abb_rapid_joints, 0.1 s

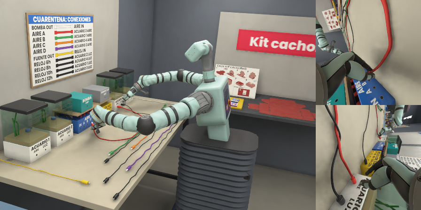R joints 86 61 -72 89 98 -35 -46, 673 -136 898, 66 -2 -75, 4 100 0, 9, tips 13 24 104, 13 54 105, 6 36 62. L joints 58 66 -41 76 133 -61 -110, 656 300 850, 75 -13 -65, 31 94 17, 0, tips 11 -31 105, 14 -45 106, 6 -38 54. Torso joints 163. Base. Camera -144 1646 1501, 29 -91 -30, -94 -32 7
T_ROB_R: MoveAbsJ [85.6,60.8,-71.7,89.2,97.8,-35.2,-46.4], vmax, fine, tool0;
T_ROB_R: g_MoveTo 8.5;
T_ROB_R: Set_thumb [12.6,24.3,104.3];
T_ROB_R: Set_index [12.7,54.5,105.3];
T_ROB_R: Set_middle [5.6,36.5,62.3];
T_ROB_L: MoveAbsJ [58.2,66.4,-41.3,76.0,132.9,-61.0,-109.7], vmax, fine, tool0;
T_ROB_L: g_MoveTo 0.0;
T_ROB_L: Set_thumb [11.3,-31.4,104.9];
T_ROB_L: Set_index [13.8,-45.2,105.9];
T_ROB_L: Set_middle [5.7,-37.7,53.7];
Set_torso [163.4];
Set_base [0.0,0.0,0.0];

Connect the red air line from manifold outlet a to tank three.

T_ROB_R: g_MoveTo 8.8;
T_ROB_R: Set_thumb [12.3,23.3,104.6];
T_ROB_R: Set_index [12.9,54.4,104.9];
T_ROB_R: Set_middle [5.5,36.6,61.9];
T_ROB_L: MoveAbsJ [59.2,64.7,-40.2,71.5,137.3,-67.7,-113.8], vmax, fine, tool0;
T_ROB_L: Set_thumb [13.3,-39.2,102.8];
T_ROB_L: Set_index [14.8,-38.3,103.6];
T_ROB_L: Set_middle [5.6,-37.6,53.3];
